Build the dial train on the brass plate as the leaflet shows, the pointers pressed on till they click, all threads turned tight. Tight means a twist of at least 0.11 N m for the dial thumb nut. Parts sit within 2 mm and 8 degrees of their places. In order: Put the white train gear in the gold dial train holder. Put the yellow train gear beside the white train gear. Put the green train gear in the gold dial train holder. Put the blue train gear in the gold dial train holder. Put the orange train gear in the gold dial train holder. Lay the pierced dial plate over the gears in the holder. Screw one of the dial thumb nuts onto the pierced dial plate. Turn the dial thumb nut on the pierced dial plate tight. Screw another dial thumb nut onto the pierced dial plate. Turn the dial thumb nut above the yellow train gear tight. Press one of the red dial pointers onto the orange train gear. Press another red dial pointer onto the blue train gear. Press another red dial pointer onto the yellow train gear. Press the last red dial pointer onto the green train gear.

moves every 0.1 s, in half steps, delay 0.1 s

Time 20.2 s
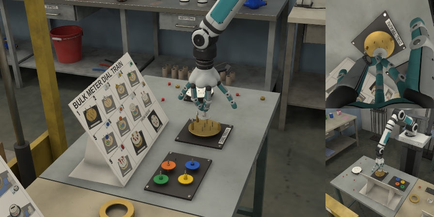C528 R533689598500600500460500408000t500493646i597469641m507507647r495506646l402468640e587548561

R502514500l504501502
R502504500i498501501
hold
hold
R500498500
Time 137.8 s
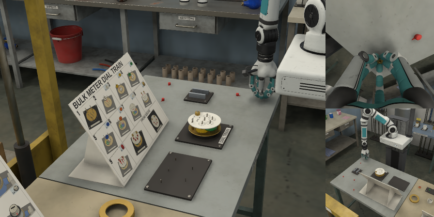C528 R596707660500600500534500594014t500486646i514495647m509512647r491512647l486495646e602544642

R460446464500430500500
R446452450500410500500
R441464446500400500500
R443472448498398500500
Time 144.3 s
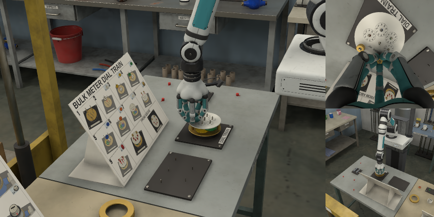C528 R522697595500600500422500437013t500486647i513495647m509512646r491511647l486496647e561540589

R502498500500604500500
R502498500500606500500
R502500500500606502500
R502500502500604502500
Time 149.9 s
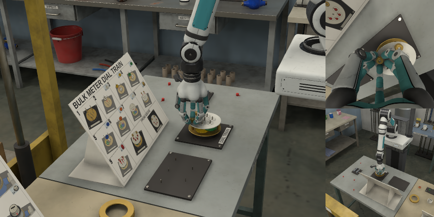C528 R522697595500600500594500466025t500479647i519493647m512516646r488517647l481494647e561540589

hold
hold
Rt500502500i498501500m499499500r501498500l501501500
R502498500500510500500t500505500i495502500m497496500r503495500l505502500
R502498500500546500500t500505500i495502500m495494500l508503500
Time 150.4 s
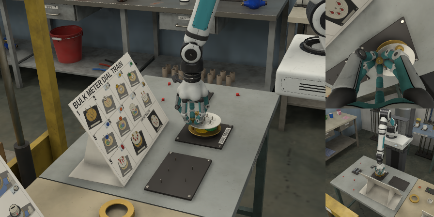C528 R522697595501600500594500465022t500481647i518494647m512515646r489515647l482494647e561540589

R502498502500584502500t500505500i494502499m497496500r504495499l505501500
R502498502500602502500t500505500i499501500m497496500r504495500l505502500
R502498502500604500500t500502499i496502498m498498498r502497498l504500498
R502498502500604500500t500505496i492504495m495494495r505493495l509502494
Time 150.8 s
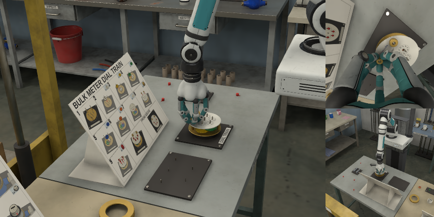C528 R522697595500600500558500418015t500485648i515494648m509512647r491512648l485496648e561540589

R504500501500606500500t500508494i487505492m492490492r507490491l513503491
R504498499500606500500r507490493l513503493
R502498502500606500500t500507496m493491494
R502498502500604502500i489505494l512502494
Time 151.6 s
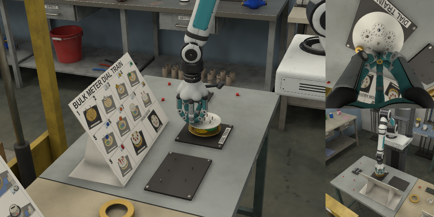C528 R522697595500600501418501443013t500485646i514495647m508512646r491511646l486496647e561540589

R504496499498604500500l512504493
R504498499498606500500
R502498500500606500500
R502496500500604500500
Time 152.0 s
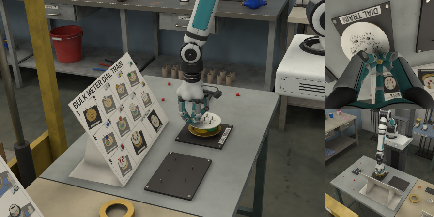C528 R522697595500600500404500528013t500485646i513495646m508512646r491512646l486496647e561541589

R504496499500604500500
R504498499500606500500
R502498500500606500500
R502496500500606502500
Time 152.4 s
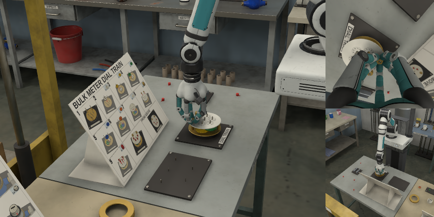C528 R522697595501600500444500583013t500486646i514495646m508512646r491512647l486496647e561541589

R502496500500606502500
R502498500500604500500t500506497i490506494m495490494r506489493l513503493
R502498502500604500500
R502496500500606500500
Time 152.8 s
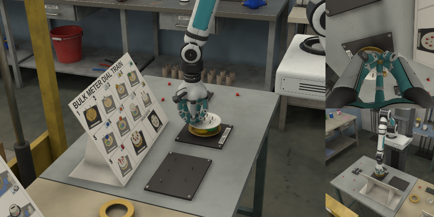C528 R522697595500600500528500596013t500485646i514495647m509512646r491511646l486496647e561541589

R502496500500606502500
R502496500500604502500
R502496500500604500500
R502496502500606500500
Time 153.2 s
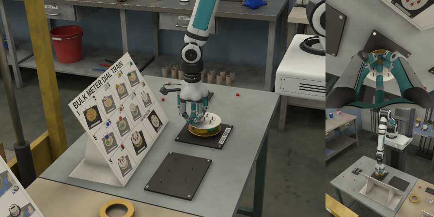C528 R522697595500600500583500556013t500485646i514495647m509511646r491511646l487496646e561540589

R502496502500598500500
R502496502500560500500
R502496502500522500500m493491494r506490494
hold
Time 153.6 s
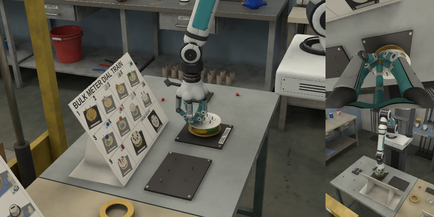C528 R522697595501600500600499502013t500485646i514495647m509511646r491511646l486496647e561541589

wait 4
Ri488505493
hold
hold
Rt500503499i494502497m497495497r503495497l507501497
R502494502500490502500t500501500i500501500m500499500r500499500l501500500
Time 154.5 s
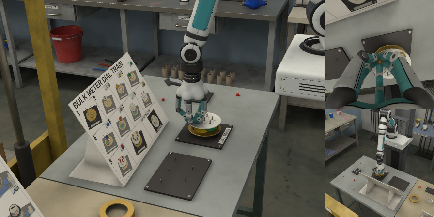C528 R522697595501600500600499503013t500485646i514495647m509512646r491511646l486496647e561541589

R502494502500454500500t500499500i501500500m500501500r500501500l499500500
R502496500500416500500m501501500r500501500
R502496500500398500500t500499499i501500499r500501499l500500499
R502498502500396500500t500499499m501500499l499500499
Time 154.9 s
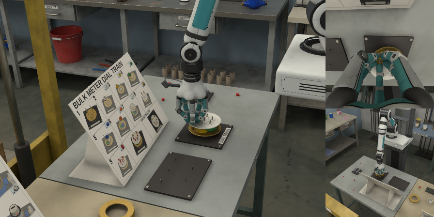C528 R522697595500600500590500544017t500484646i516495647m509514647r490513647l485495647e561540589

R502498502500396500500t500497499i503498499m502502499r498503499l497499499
R502498502498396500500t500498500i503499500l497499500
R504498501498394500500r499502500
R504498501500394500500t500499501r499502501l498499501
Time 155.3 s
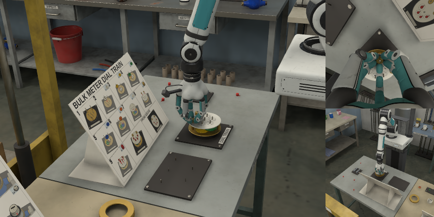C528 R522697595500600500533500595022t500481646i518494646m511515646r488515646l482495646e561540589

R502498500500396500500l498499500
R502498500500396500500t500499501m501501501
R502500502500394500500
R502498502500394500500
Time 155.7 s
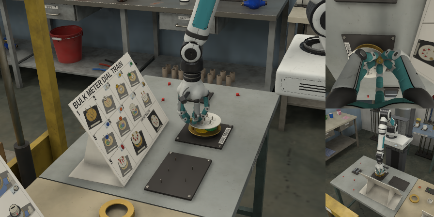C528 R522697595500600500456500590024t500480647i519494646m512516646r488516647l481494647e561540589

R502498502500396500500
R502498500500396500500
R502498500500396500500
R502498502500396500500
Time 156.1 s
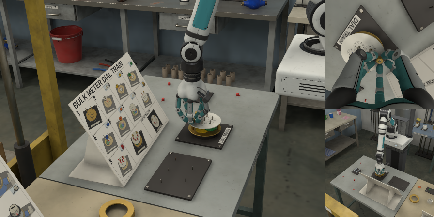C528 R522697595500600500405500532025t500480647i519494646m512516647r488516647l480494647e561540589

R504498501500394500500
R504498501500394500500
R502498500500396500500
R502498502500396500500
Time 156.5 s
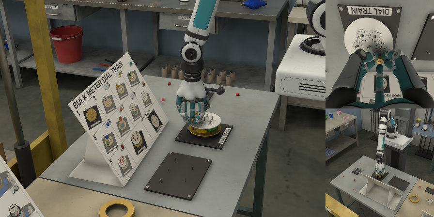C528 R522697595500600500411500455025t500480647i519494646m512516647r488516647l480494647e561540589

R502498502500394500500
R502498502500394500500
R502498500500396500500
R502500500500396500500
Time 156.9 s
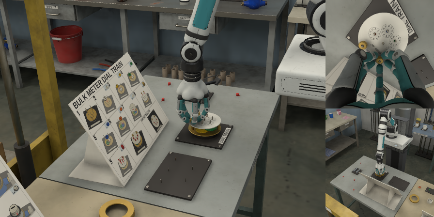C528 R522697595500600500469500405025t500480647i519494646m512516647r488516647l480494647e561540589

R502500502500396500500
R502498502500396500500
R502498502500394500500
R502498500500394500500
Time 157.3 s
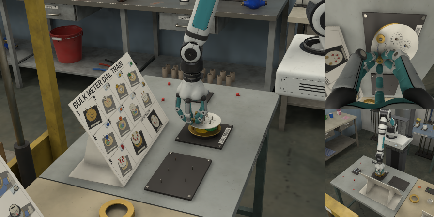C528 R522697595500600500545500411025t500480647i519494646m512516647r488516647l480494647e561540589

R504498499500396500500
R504498501500404500500
R502498502500438500500
hold
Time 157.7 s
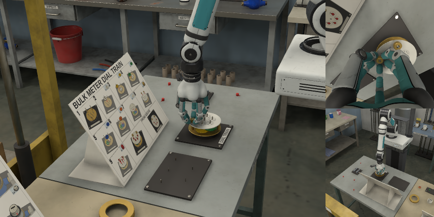C528 R522697595500600500594500466025t500480647i519494646m512516647r488516647l480494647e561540589

hold
hold
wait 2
R504500501
hold
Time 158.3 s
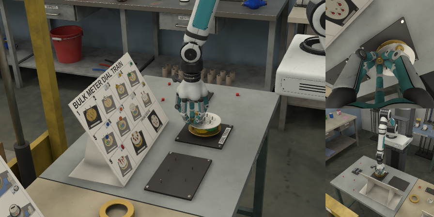C528 R522697595500600500594500467025t500480647i519494646m512516647r488516647l480494647e561540589

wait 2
Rt500504500i497501500m498497500r503497500l503501500
R502498500500510500500t500506500i496501500m497496500r503496500l507502500
R502498500500546500500i495501500m497496500r504495500
R502500502500584502500t500504500i495501500m497496500r504495500l505502500
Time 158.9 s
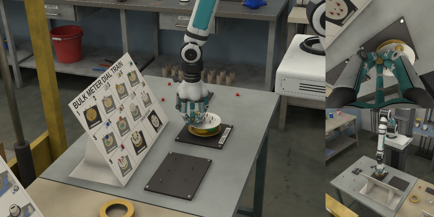C528 R522697595501600500592500460018t500484647i516495647m510514647r490514647l484495647e561540589

R502500502500602502500t500500499i499500500m497496500r503495500l505502500
R504498501500604500500t500504498i497502498m498497498r502496497l504501498
R504500501500604500500t500507496i492503495m495494495r505493494l508502495
R502500502500604500500t500511495i488505493m492491493r507490492l512503492
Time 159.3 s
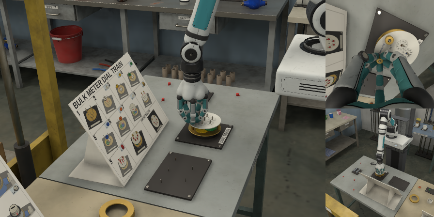C528 R522697595500600500531500405014t500485647i515495647m509512647r492512647l486496647e561540589

R504498501500604500500
R504498499500606500500t500509495i489504494
R504498499500606500500i489503494
R504498499500604500500r507490493
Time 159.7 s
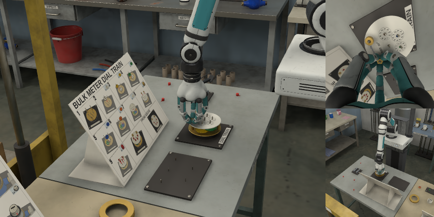C528 R522697595500600500463501407013t500486647i514496646m509512646r492512647l487496647e561540589

R504498499500604502500
R504498499500606502500
R504498499500606500500
R502498500498604500500
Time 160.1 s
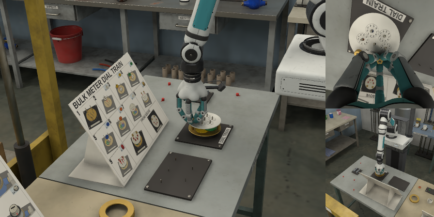C528 R522697595500600501408500461013t500486647i514496646m508512646r491512647l487496647e561540589

R502498500498604500500
R502498500500604500500
R502498500500606500500
R502498500500606500500
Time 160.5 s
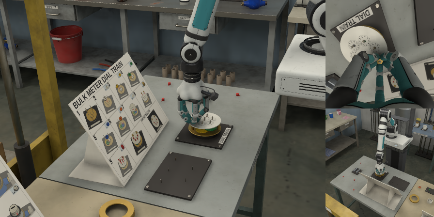C528 R522697595500600500411500546013t500486647i514496646m508512647r491512647l486496647e561540589

R502498500500604500500
R502498500500604502500
R502498500500606502500t500508496i490502494m493491493l512503493
R502498500500606500500
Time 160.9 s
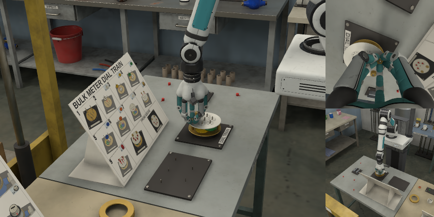C528 R522697595500600500461500592013t500486646i514496646m508512647r491512647l487496646e561540589

R502498500500604500500
R502496500500604502500
R502496500500604502500
R502498502500604500500
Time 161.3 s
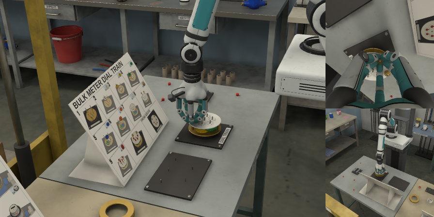C528 R522697595500600500537500593013t500486647i514496646m509512646r492512647l487496646e561540589

R502496502500606500500
R502496502500606500500
R502498502500604502500
R502496500500598502500
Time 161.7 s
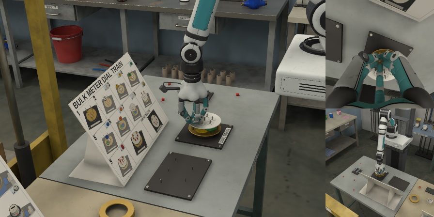C528 R522697595501600500592499539013t500486647i514495646m509512646r492512646l487496646e561541589

R502496500500562500500
hold
hold
R502496502500500500500
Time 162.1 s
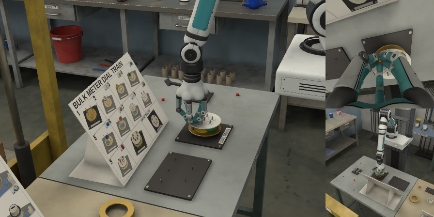C528 R522697595500600500600500503013t500486647i514495646m509512646r492512646l487496646e561541589

Rt500506496i492502496m494494495r505492495l509502495
R502496502500498500500t500502499i497501499m498498499r502497499l503501499
R502496502500490500500t500499500i501500500m501500500r500501500l499500500
R502496502500454500500
R502498502500416500500m500501499r500501499
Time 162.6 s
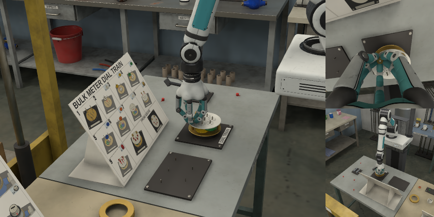C528 R522697595501600500598499518016t500484647i516495647m510513647r491513647l485495647e561540589

R502498500500398500500t500499499i501499499m501501499r500501499l500500499
R504498499498396500500t500497500i503499500m502502500r498502500l498499500
R504498501498396500500t500496500i504498500m503503500r498503500l496499500
R502498502500396500500i503499500
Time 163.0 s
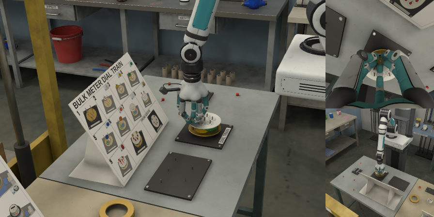C528 R522697595500600500558500581021t500482647i518494646m512515646r490515647l484495647e561540589

R502498502500394500500t500498500i501499500m501501500
R502498502500394500500
R502498502500396500500m499500501
R502498500500396500500
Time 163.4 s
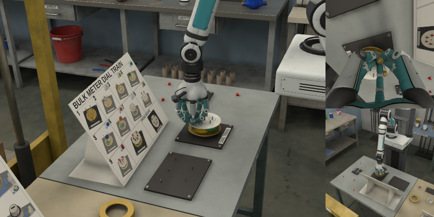C528 R522697595500600501483499599025t500480647i519493646m513516646r489516647l481494647e561540589

R502498500498396500500m499500500
R502498502498396500500
R502498502500394500500
R504498501500394500500
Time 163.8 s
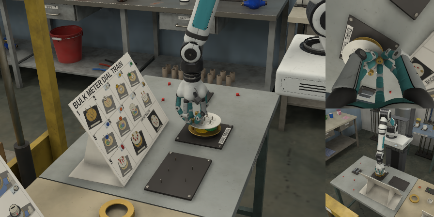C528 R522697595500600500418500558024t500480647i519493646m512516646r489516647l481494647e561540589

R504498499500396500500
R502500502500396500500
R502500502500394500500
R502498502500396500500
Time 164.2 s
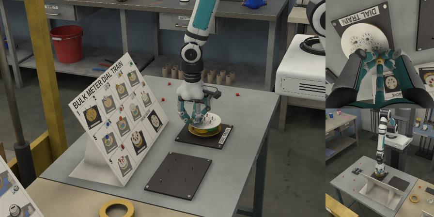C528 R522697595500600500404500473024t500480647i519493646m512516646r489516647l481494647e561540589

R502498500500396500500
R502498500500396500500
R502498502500394500500
R502498502500394500500
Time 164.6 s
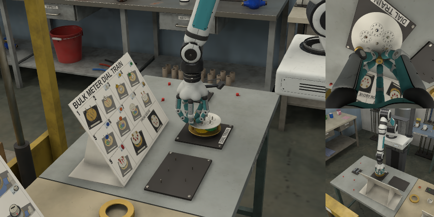C528 R522697595500600500443500418024t500480647i519493646m512516646r489516647l481494647e561540589

R502498502500396500500
R502498500500396500500
R502498500500396500500
R504498501500396500500
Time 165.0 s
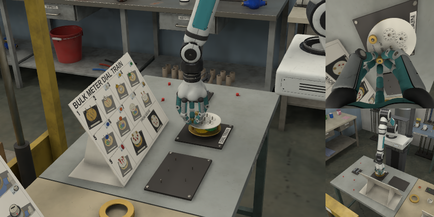C528 R522697595500600500517500402024t500480647i519493646m512516646r489516647l481494647e561540589

R504498501500394500500
R502498502500394500500
R502498502500396500500
R502498502498404500500
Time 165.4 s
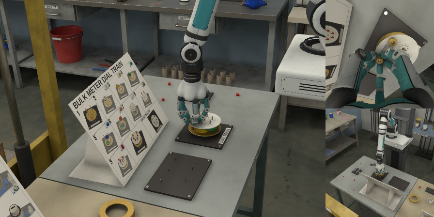C528 R522697595500600501582500443024t500480647i519493646m512516646r489516647l481494647e561540589

R502498500498438500500
hold
hold
hold
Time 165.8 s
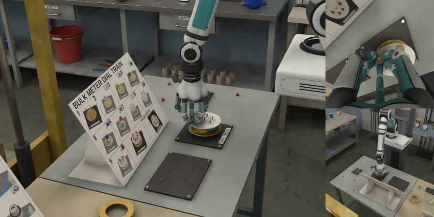C528 R522697595500600500594500467024t500480647i519493646m512516646r489516647l481494647e561540589

Rt500504500i498501500m498498500r502497500l503501500
R502500502500510500500t500505500i495502500m497496500r503496500l505501500
R502500502500546500500t500505500i492503500r503496500
R502498502500584500500t500505500i496502500m497496500r503495500l505502500
R504498501500602500500t500501500i501500500m500499500r503495500l505502500
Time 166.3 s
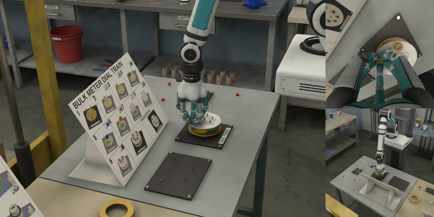C528 R522697595500600500579500438016t500484647i515495647m510513647r491513647l485495647e561540589

R504498499500606500500t500503498i496502497m497497497r502496497l504501497
R504500499502606500500t500506496i491504495m494493494r505493494l508502494
R504500501502606500500t500510494i488505493m492491493r506491492l511503492
R504498501500606500500t500509495i489504494m493492495r506491494
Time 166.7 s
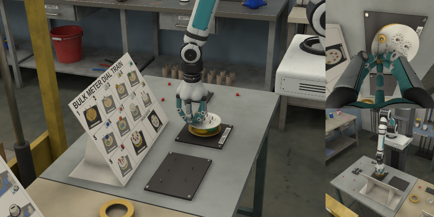C528 R522697595500600500511500401013t500485647i514495646m509512646r492512646l486496646e561541589

R502498502500604502500l511502494
R502498502500604500500m494492495
R504496499500606500500
R504498499500606500500
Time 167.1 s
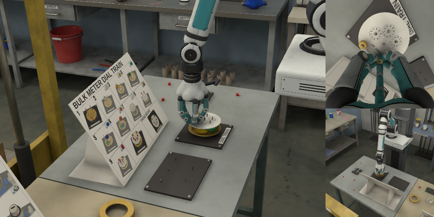C528 R522697595500600500437501422013t500485646i514495646m508512646r492512646l486496646e561541589

R502498500500606500500
R502496502500606500500
R504498501500604502500i491504495l512501494
R504498499500604502500
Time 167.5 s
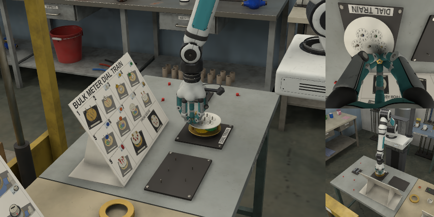C528 R522698595500600500401500490013t500485646i514495646m508512646r492512646l486496646e561541589

R504496499500606500500
R502498500500606500500
R502498500500606500500
R504496499500606500500
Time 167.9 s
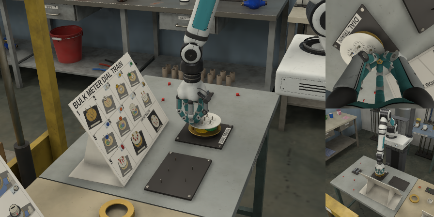C528 R522697595500600501423500564013t500485646i514496646m508512646r492512646l486496646e561541589

R504498499500604502500
R502498500500604502500
R502496500498606500500
R502496500498606500500
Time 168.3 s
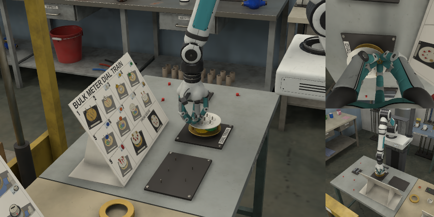C528 R522697595500600500491500600013t500486646i514496646m508512646r492512646l486496646e561541589

R502498500500606500500
R502498500500606500500
R502496500500606502500
R502496500500604502500
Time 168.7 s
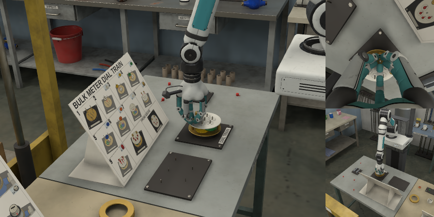C528 R522697595500600500565500576013t500486646i514496646m509512646r492512646l487496646e561541589

R502496500500604500500
R502496502500606500500
R502498502500598500500i489502494m494491494r506491494l511500494
R502496500500562500500
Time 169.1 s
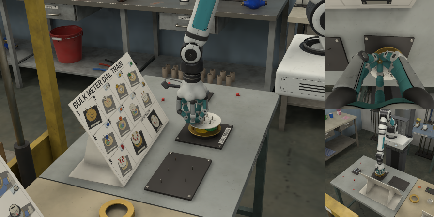C528 R522698595500600500599500510013t500485646i514495646m509512646r492512646l487496646e561541589

hold
Rt500507497i492503496m495493496r505493495l510500495
Rt500506497i493503496m496494497r504494496l509500496
Rt500504498i495502497m497496498r503496497l506500497
Rt500502499i498501499m499498499r501498499l502500499
R502498502500490500500t500500499i499500500m500500499r499500500l499500500
